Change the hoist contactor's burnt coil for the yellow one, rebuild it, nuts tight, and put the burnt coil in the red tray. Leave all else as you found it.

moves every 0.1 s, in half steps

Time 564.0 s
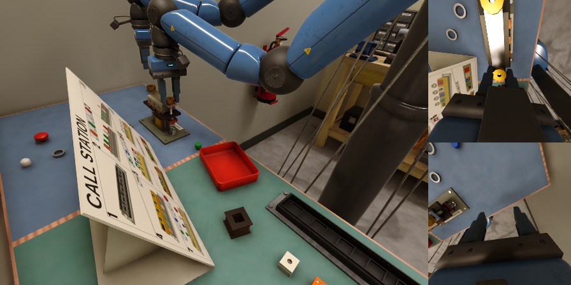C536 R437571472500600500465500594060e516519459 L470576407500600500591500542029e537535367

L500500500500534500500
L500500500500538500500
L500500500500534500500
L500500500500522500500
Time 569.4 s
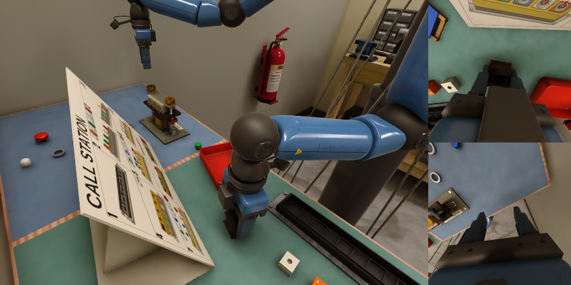C536 R437571472500600500465500594060e516519459 L517605322500600500466500594046e594552343

L500502500500500500490
L500500500500500500490
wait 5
L500494500
L500482500
L500458500
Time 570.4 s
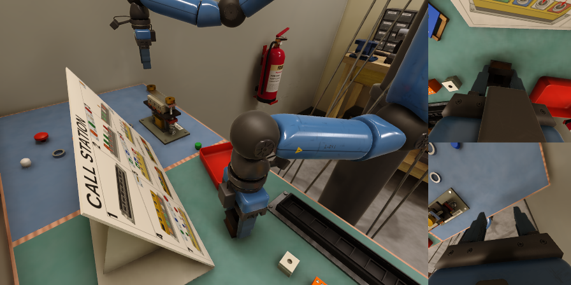C536 R437571472500600500465500594060e516519459 L517603322500600500466500594046e594552343

L500438504500502500500
L500432523500504500500
L500440547500506500500
L500462574500510500500
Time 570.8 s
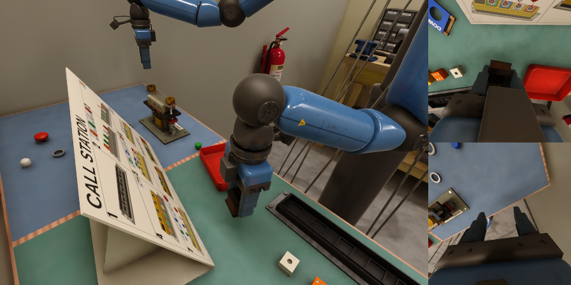C536 R437571472500600500465500594060e516519459 L517590327500600500469500595046e593552342

L497482598501514498500
L497492610503516499500
L499494611502516501500
L498496608502514501500
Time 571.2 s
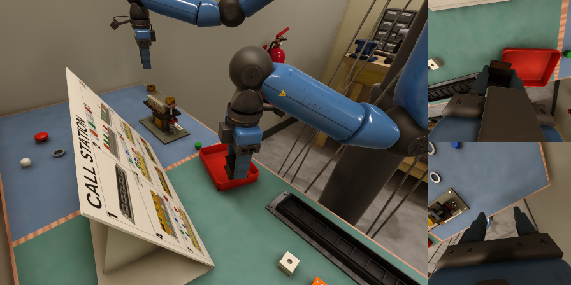C536 R437571472500600500465500594060e516519459 L517587350500600499479501598046e592552338

L497500598503514499500
L498512573503510499500
L498520546502506501500
L499520521
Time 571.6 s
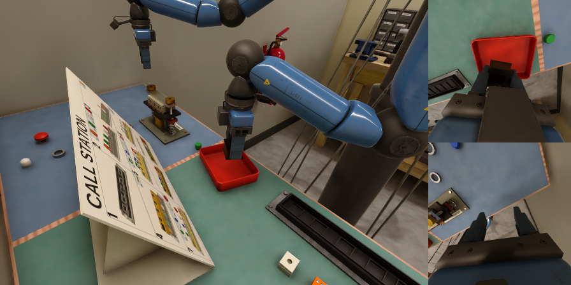C536 R437571472500600500465500594060e516519459 L516589366500600500487500599046e588552337

L501514505
L501506498501500498500
hold
L500500500
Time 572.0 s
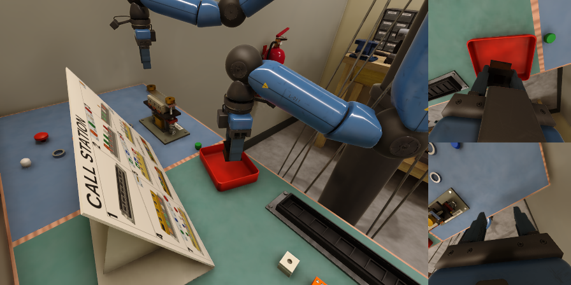C536 R437571472500600500465500594060e516519459 L516591366500600501487499599046e588552337

hold
hold
hold
L500506500
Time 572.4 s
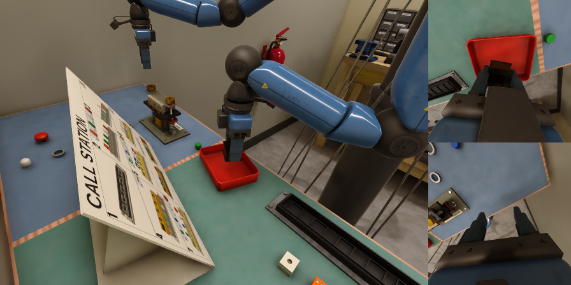C536 R437571472500600500465500594060e516519459 L516592367500600500487500599046e588552337

L500518500
L500534500499500502500
L499544502
L499542502
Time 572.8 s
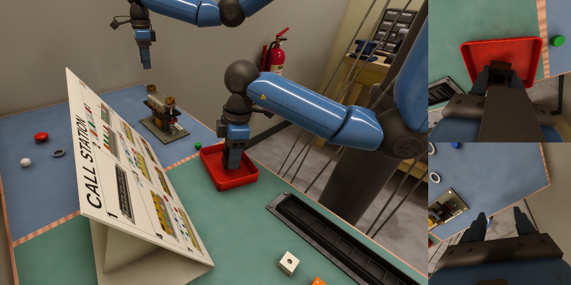C536 R437571472500600500465500594060e516519459 L516600367500600500487500599046e590552337

L500532500
L502520501
L502510501500500500517
hold
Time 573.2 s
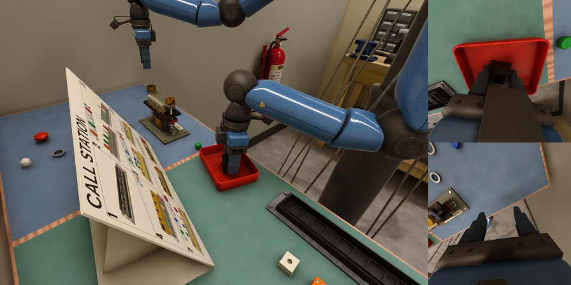C536 R437571472500600500465500594060e516519459 L516604367500600500487500599048e590552337

hold
hold
hold
hold
L500494500
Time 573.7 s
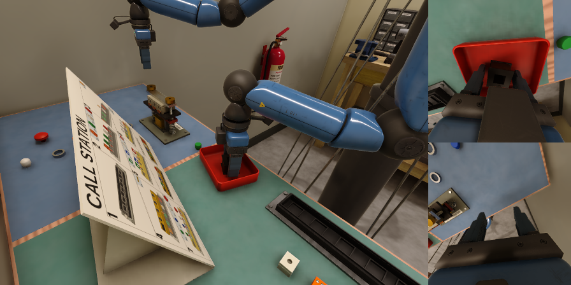C536 R437571472500600500465500594060e516519459 L516604367500600500487500599063e590552337

L500484500
L501466498
L504448498
L512432495
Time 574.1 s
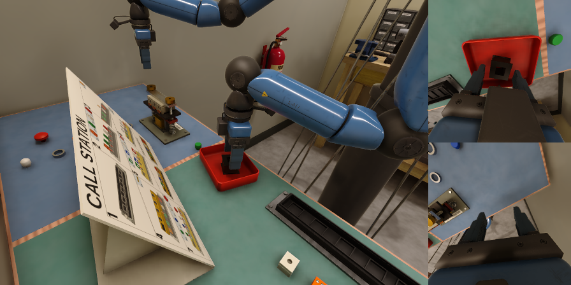C536 R437571472500600500465500594060e516519459 L517595367500600500487500599063e590552337

L521424492501500503500
L530428488505500512500
L536436486508500521500
L529456490508500518500
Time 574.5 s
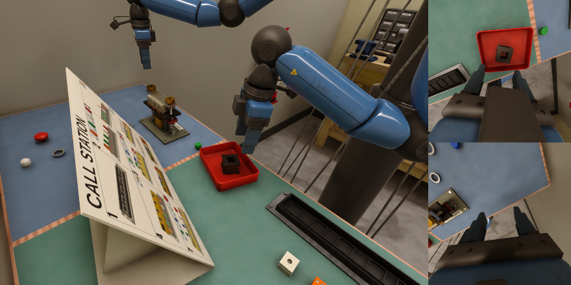C536 R437571472500600500465500594060e516519459 L523580364489599504488494599063e597551334

L516476493506500510500
L507490497502500504500
hold
hold
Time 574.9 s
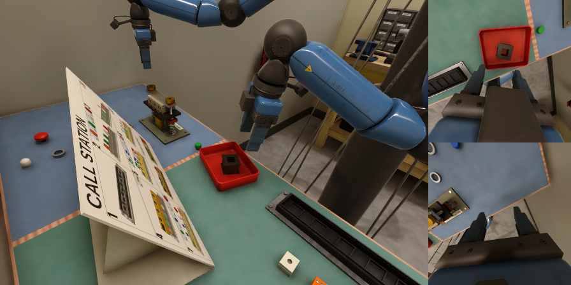C536 R437571472500600500465500594060e516519459 L525578363486599506488492599063e601550332

hold
hold
hold
hold
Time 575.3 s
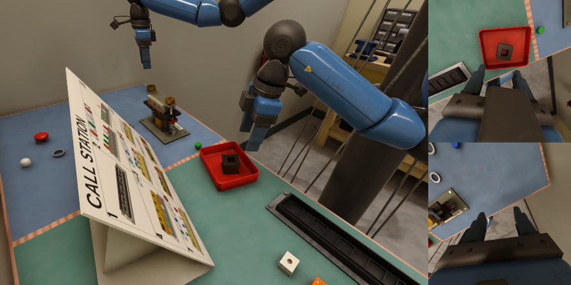C536 R437571472500600500465500594060e516519459 L525578363486599506488492599063e601550332

hold
hold
hold
hold
hold
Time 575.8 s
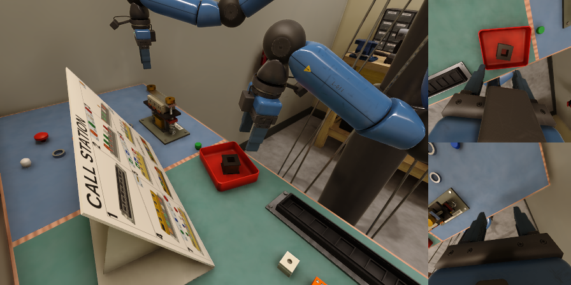C536 R437571472500600500465500594060e516519459 L524578363486599506488492599063e601550332

hold
hold
hold
hold
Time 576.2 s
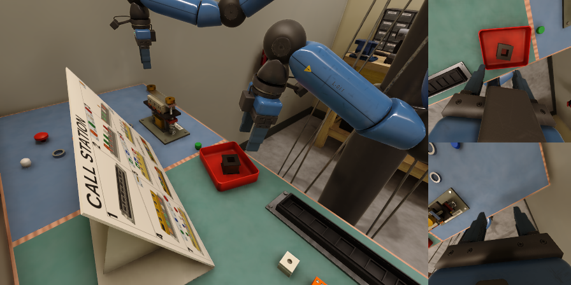C536 R437571472500600500465500594060e516519459 L524578363486599506488492599063e601550332

done
